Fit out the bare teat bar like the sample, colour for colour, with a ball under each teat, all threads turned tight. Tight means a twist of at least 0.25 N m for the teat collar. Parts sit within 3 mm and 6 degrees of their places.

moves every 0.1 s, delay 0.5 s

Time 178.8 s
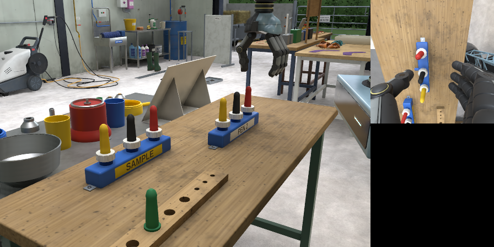C518 R559545556500600500581500442090t500442676i530555678m500556678r470555678e556403467

done
